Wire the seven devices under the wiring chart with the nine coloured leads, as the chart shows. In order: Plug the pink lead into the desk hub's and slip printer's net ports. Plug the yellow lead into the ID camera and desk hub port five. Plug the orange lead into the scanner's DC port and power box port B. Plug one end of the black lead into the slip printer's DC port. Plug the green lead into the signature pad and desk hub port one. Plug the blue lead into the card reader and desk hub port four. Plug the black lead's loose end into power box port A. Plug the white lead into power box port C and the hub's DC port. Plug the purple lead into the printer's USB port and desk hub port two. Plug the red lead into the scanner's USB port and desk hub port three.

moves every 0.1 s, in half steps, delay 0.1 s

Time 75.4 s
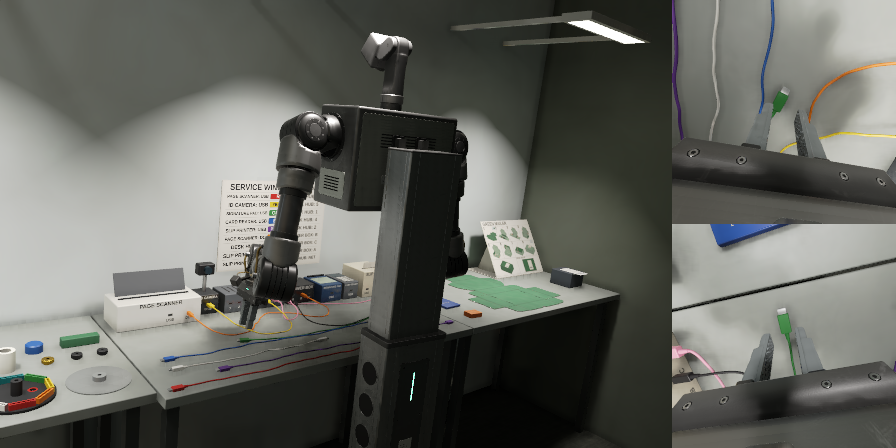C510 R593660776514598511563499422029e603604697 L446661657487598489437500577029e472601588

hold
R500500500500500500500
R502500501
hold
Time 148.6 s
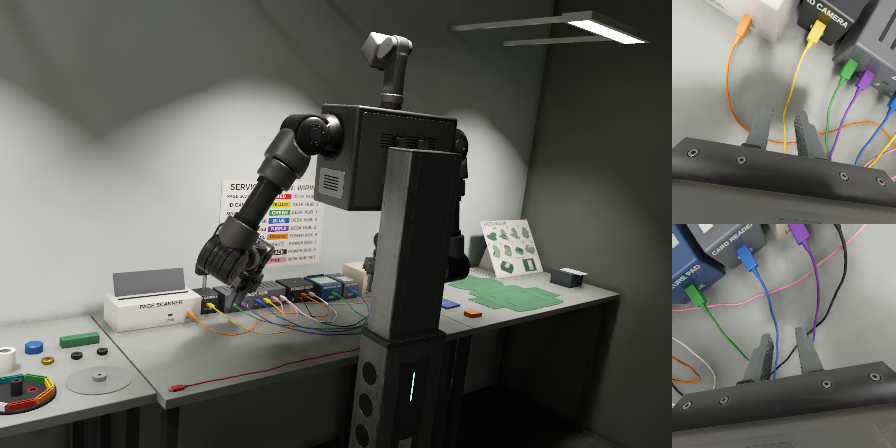C510 R550652759491596527595500531029e605604686 L432652678464590523554500584029e434590591

R493502403497532501500 L487500397502466504500e386408512
R494504402496534499500e557476570 L488502393501466503500
R491504400494536501500e525484560 L485502386501464503500
R490504397494538501500 L488504381499462502500
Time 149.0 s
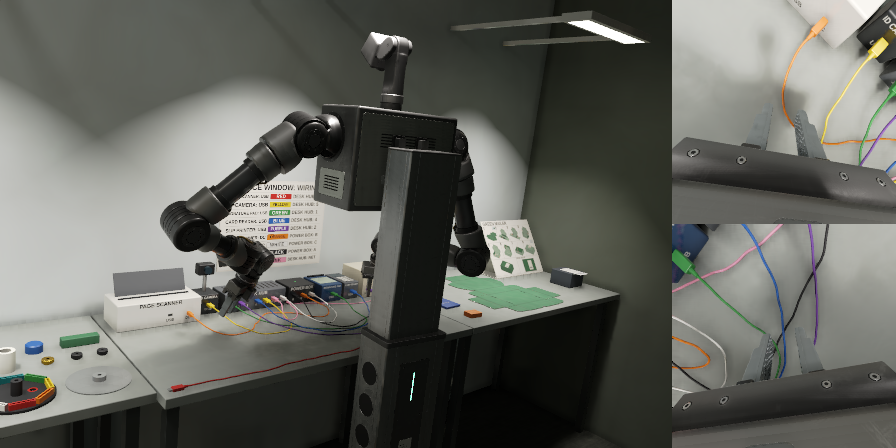C510 R549652740498596527600500508029e624598700 L429652657457589515533500594029e411571592

R492504393494538501500 L485504379499462502500
R494506395496538499500 L489506377498462499500
R493506396496538499500 L489506381499460497500
R492506405496536502500 L491506388499462497500e526480397
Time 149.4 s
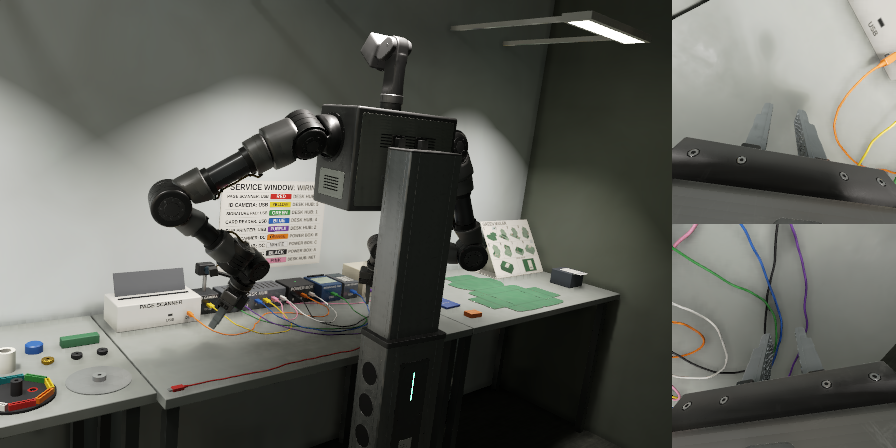C510 R548653719504597524598500482029e623597710 L426653633454588503506500600029e402559594

R491506414496532502500 L491506402499468497500e536478389
R492508422497530501500 L488506410501470496500e543474394
R492510422496530499500 L488508410501468496500e536464408
R493510413496534499500 L485510398502464494500e520454431
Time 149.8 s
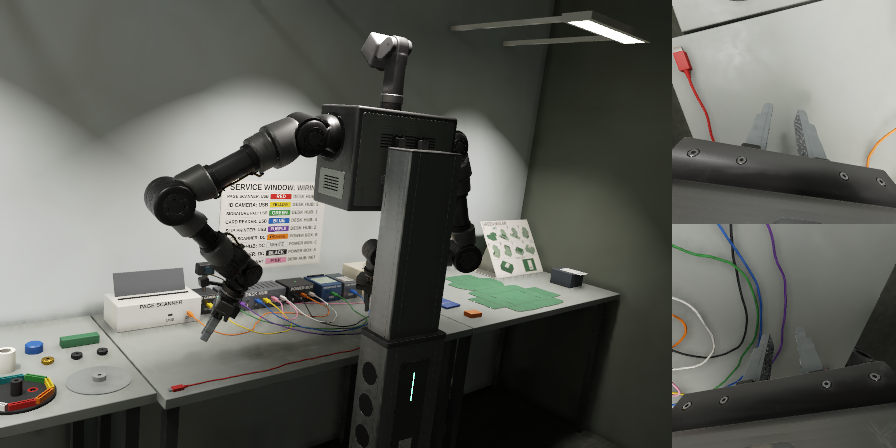C510 R546654701508598521591501459029e617599709 L424654612457590492482500598029e409555573

R492510408496536502500 L484510395502462494500
R492512408498538503500 L486512396503462492500
R494512423496534502500 L489512413503466492500e503462473
R495512439497528501500 L493512432503472492500e522476460
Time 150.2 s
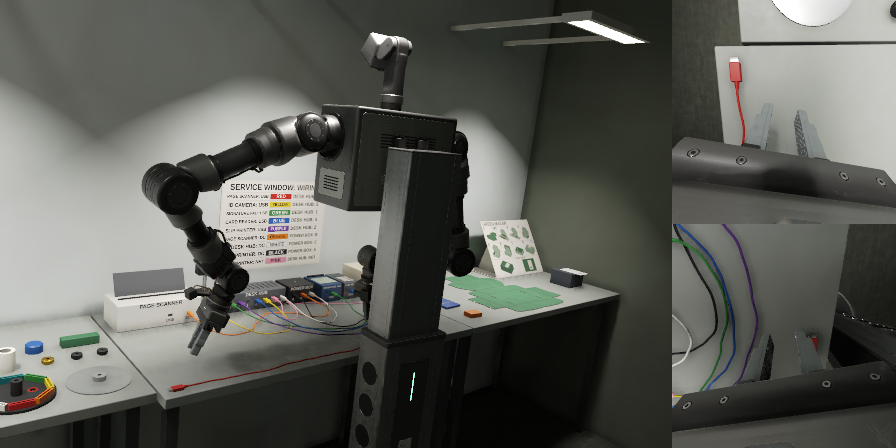C510 R545656683512598516579501438029e610602704 L421656592463592483458500591029e411546562

R496510449497524501500 L496510445502476494500e544490445
R497512454499520502500 L494512448503478495500e552496444
R497516457499518502500e478504500 L492514451502478497500e550498451
R497516469499514502500e479502510 L493514464502484497500e537502467
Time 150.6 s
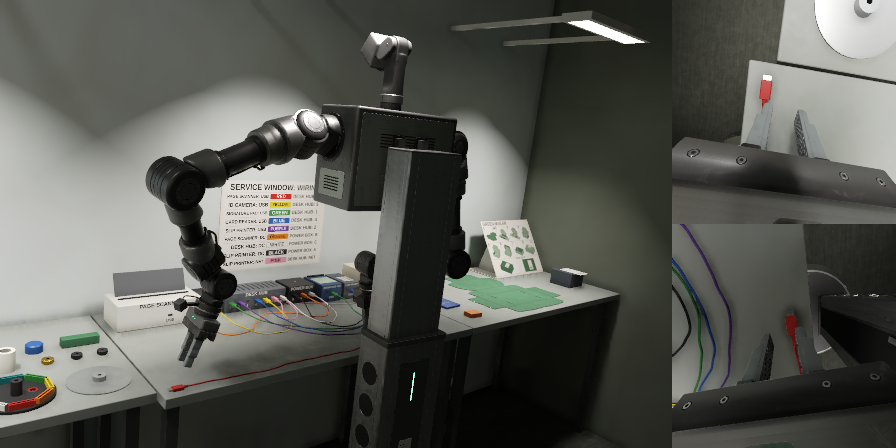C510 R544659672514598512566500425029e605604700 L420659579471594479442500581029e418542553

R497508486497508501500e488500507 L494508484
Re499500502
R502500501
L502498501
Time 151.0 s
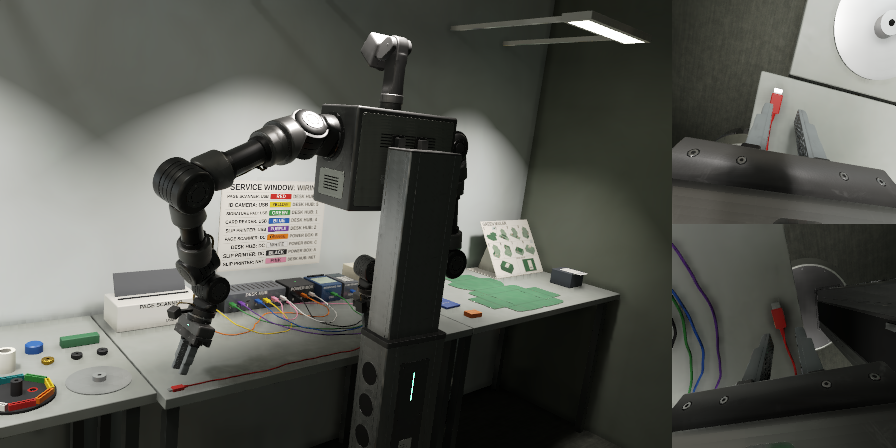C510 R543660668514598510561500421029e603604701 L418661574474594478436501577029e422542549

hold
hold
L499500502
L498500506 B500500503
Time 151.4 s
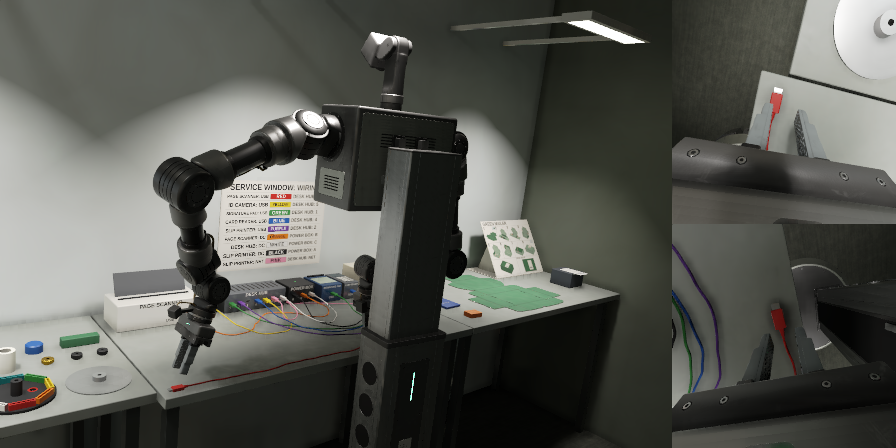C510 R543661668514598510561500421029e603604701 L419661574474594478436500577029e422542549

R502500501500502500500 L497500508 B500500507
L497500508500502500500 B500500510
R503500499502504501500 L496500509500504500500 B500500513
R503500500e495500511 L492500514500504500500 B500500515
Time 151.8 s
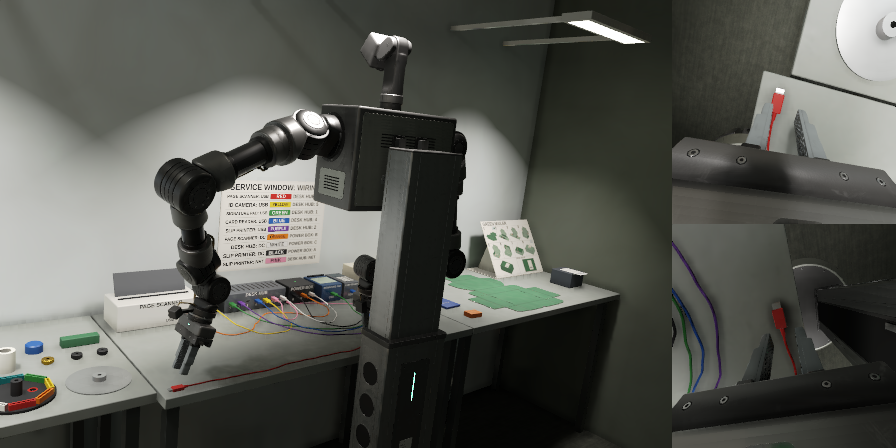C510 R543661668514598510562500421029e602604702 L419661574475594478435500576029e424543547

R504500501500504500500e495498514 L490500520500504500500 B500500518
R506500502500506500500e496498512 L487500525500506500500 B500500520
R507500500500508500500e497498510 L485500529500506500500 B500500521
R508500499500508500500e497500510 L483500532500508500500 B500500521
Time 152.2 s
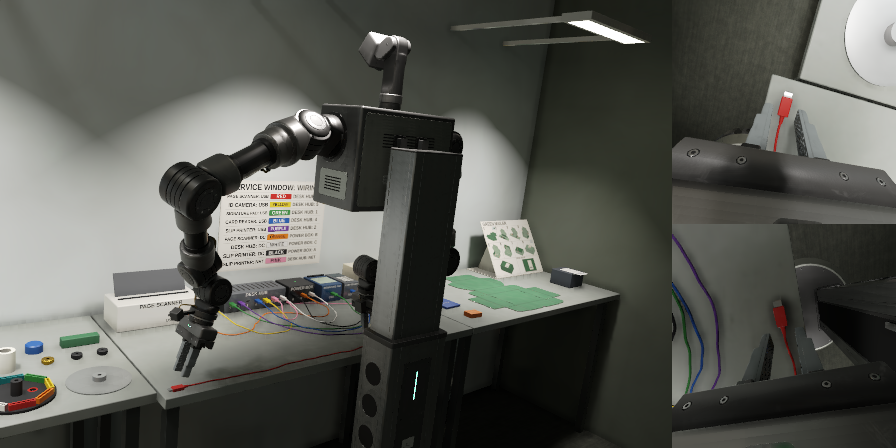C510 R542661668513598511563500423029e598603707 L421661571475594477434500575029e428544542

R508500499500508500500e496498512 L481500536500508500500 B500500522
R509500502500508500500e495498512 L479500537500508500500 B500500523
R509500502500508500500e495498512 L480498538500508500500 B500500522
R510500501500508500500e496500510 L479498538500510500500 B500500521
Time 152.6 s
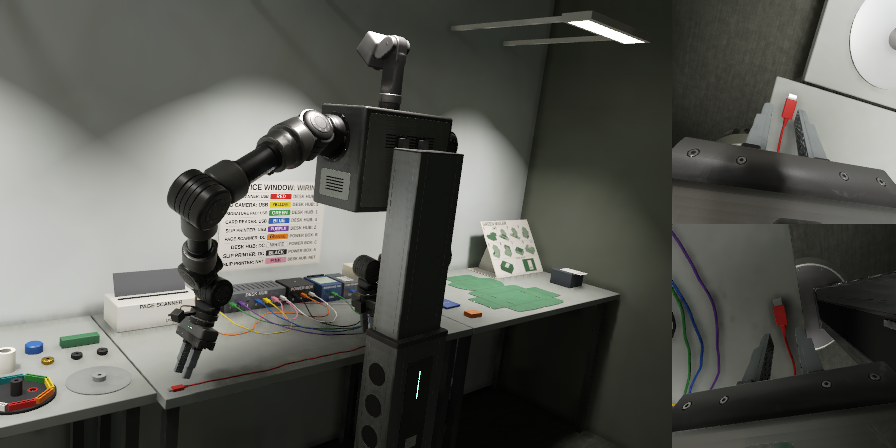C510 R542661667513598511564500423029e592603713 L421661569475594477433500574029e434548537

R510500501500508500500e496498510 L480500539500510500500 B500500519
R509500503500508500500e496498507 L481500537500508500500 B500500517
R507500501500508500500e496498507 L480500534500508500500 B500500514
R507500499500508500500e497500506 L483500531500506500500 B500500512
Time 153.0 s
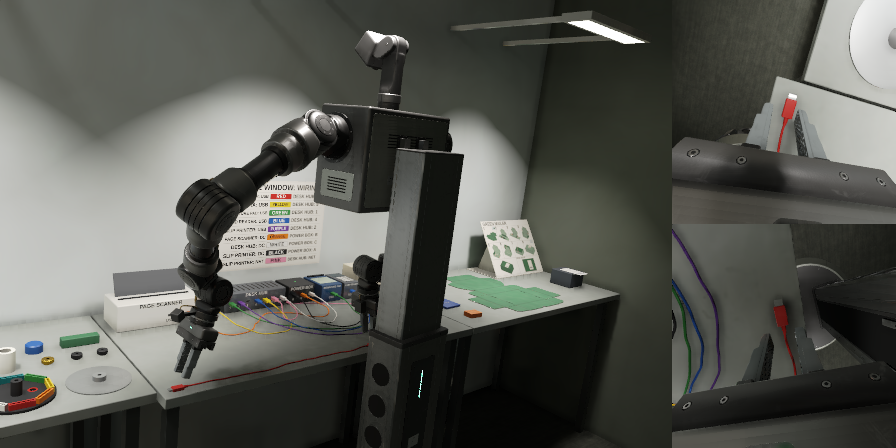C510 R542661668513598511564500423029e587603718 L421661570475594477434500575029e440552533

R507500499500506500500e499500504 L487500527500506500500 B500500509
R506500500500504500500e500500503 L490500521 B500500506
R504500502500504500500e501500501 L490498518500504500500
R503500500500504500500e501500501 L492500515500504500500
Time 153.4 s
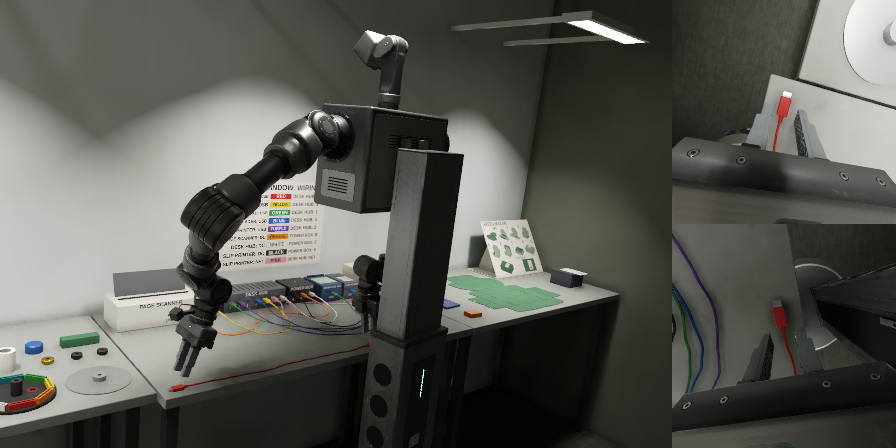C510 R543661667513598511563500423029e584603720 L420661572475594478434500575029e442556533

R503500500 L494500511
R501500501500502500500 L497500508500502500500
hold
L500500500
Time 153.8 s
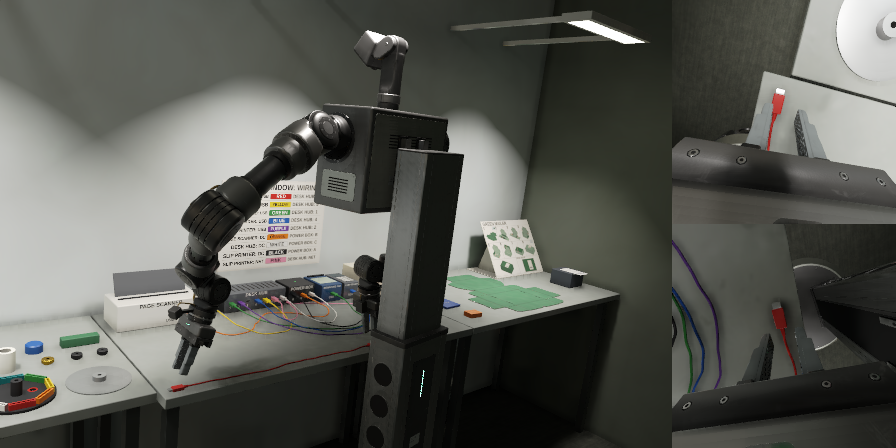C510 R543661668513598511562500421029e584603720 L419661574474594478436500577029e442557534

hold
hold
hold
R501502501503500494497 L503506494501502499497
R504504504507500490500 L505516490503504497500e513498491
